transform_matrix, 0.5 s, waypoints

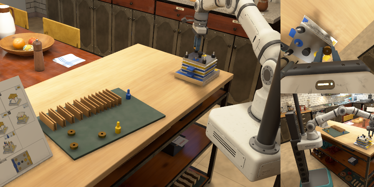R 777 -122 139, -1 1 -100, 96 -28 -1, 28. Base. Camera -692 854 775, 80 -36 -48, -38 -92 5
matrix: 0.285 0.959 -0.007 0.777 0.959 -0.285 0.009 -0.122 0.006 -0.010 -1.000 0.139; gripper: 0.028
base: 0.000 0.000 0.000

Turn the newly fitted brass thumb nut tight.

matrix: 0.980 0.199 -0.015 0.776 0.199 -0.980 0.013 -0.122 -0.012 -0.016 -1.000 0.140; gripper: 0.000
